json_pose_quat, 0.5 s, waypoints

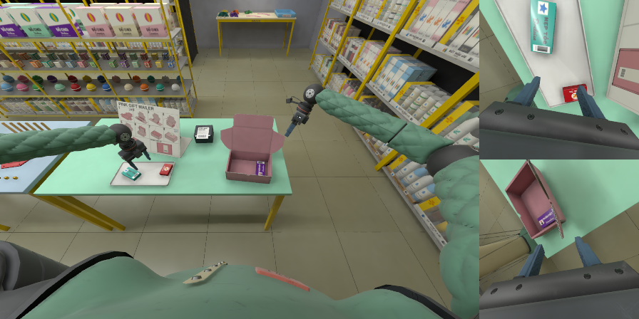R 814 -179 235, -21 35 -91, 90 -29 -32, 61. L 622 593 111, 0 0 -100, 90 -43 0, 72. Base. Head 6 50. Camera 140 11 793, 63 6 -77, 10 -99 0
{"right": {"position": [0.814, -0.179, 0.235], "rotation": [0.209, -0.804, -0.556, -0.011], "gripper": 0.061}, "left": {"position": [0.622, 0.593, 0.111], "rotation": [0.002, 0.845, 0.534, -0.002], "gripper": 0.072}, "base": [0.000, 0.000, 0.000], "head": [0.103, 0.871]}

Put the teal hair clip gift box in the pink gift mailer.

{"left": {"position": [0.608, 0.691, 0.066], "rotation": [-0.002, 0.823, 0.568, 0.000]}}
